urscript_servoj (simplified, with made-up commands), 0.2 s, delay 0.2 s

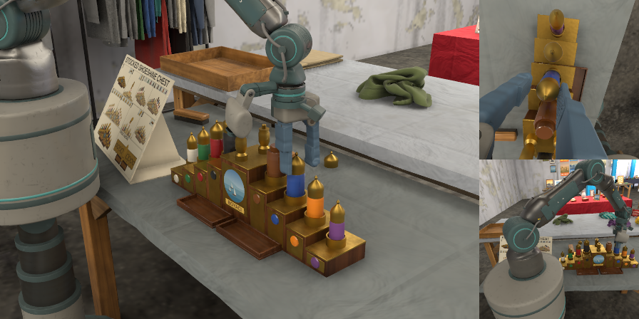R joints 47 55 80 0 45 -137, 477 -474 893, 0 0 -100, -100 -1 0, 47. Torso joints 252. Base. Camera -52 -1373 1340, 39 84 -38, 90 -43 -3
servoj([0.8132, 0.9545, 1.4008, -0.0067, 0.7838, -2.3934])
rq_move(121)
set_torso([0.252])
set_base([0.000, 0.000, 0.0000])

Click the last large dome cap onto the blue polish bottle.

servoj([0.8128, 0.9486, 1.4056, -0.0103, 0.7858, -2.3904])
